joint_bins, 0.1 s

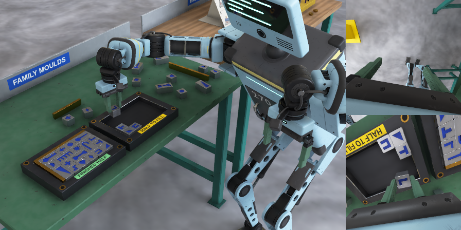R joints 117 53 -71 84 -95 105 -65, 575 -378 97, 0 0 -100, 100 8 0, 35. L joints 7 130 47 104 128 -94 40, 444 316 275, 0 0 -100, 0 -100 0, 110. Torso joints 330. Base. Camera 1200 830 997, -49 -66 -57, -80 60 0

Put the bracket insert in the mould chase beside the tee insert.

129 122 127 122 128 129 119 1 128 128 128 128 128 128 128 255 128 128 128 128
